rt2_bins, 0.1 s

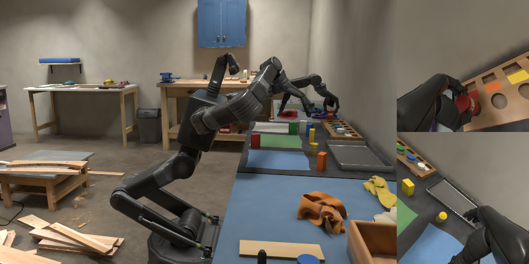R 484 -195 193, 0 0 -100, 100 0 0, 96, tips 15 -12 123, 21 106 124, 4 106 125, -13 107 122, -28 104 102. L 769 443 86, 0 0 -100, -98 -17 0, 28, tips 15 -23 124, 24 -67 125, 7 -67 126, -10 -43 56, -22 -42 51. Base. Camera 320 -1647 459, -17 96 -24, 99 17 -2

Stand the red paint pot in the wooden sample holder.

0 128 128 128 128 128 128 0 128 128 128 128 128 128 128 128 128 128 128 128 128 128 128 128 128 128 128 128 128 218 128 128 128 128 128 128 128 128 128 128 128 128 128 128 128 128 128 128
